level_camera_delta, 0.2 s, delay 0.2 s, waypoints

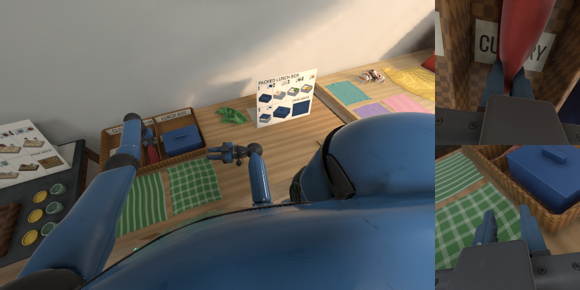R -39 657 348, -92 38 13, 14 0 99, 31. L -418 771 476, 0 100 0, 94 0 34, 14. Base. Camera 1551, 0 85 52, 100 0 0

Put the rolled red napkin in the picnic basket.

R500500500500500500500 L504500502500501500502 B500500500
